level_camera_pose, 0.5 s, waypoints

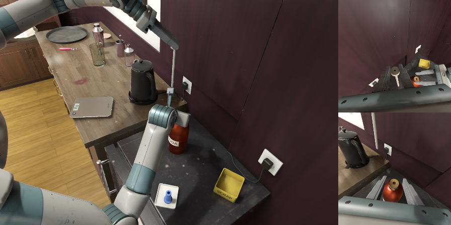R 75 621 670, 30 62 73, 92 0 -38, 56. L 40 370 810, 78 63 -4, -5 0 -100, 30. Base. Camera 855, 3 68 74, 100 -4 0
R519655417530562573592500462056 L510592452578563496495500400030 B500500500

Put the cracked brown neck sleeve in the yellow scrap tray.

R519657418530561573592500462056 L510592452578563496495500400000
